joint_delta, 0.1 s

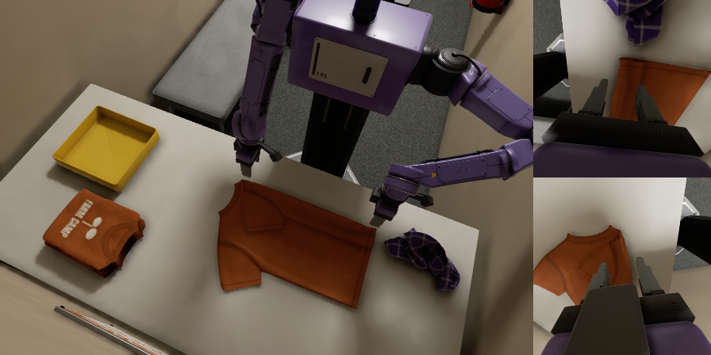R joints 151 -16 8 127 32 -27 89, 386 -172 132, 0 0 -100, -100 1 0, 50. L joints 93 69 74 129 -69 -95 -1, 387 233 132, 0 0 -100, 100 0 0, 49. Torso joints 774. Base. Camera 909 80 1093, -46 -17 -87, -39 92 2

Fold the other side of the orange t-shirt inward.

R495504498494489499491492 L499495500494500502498493 B500500500
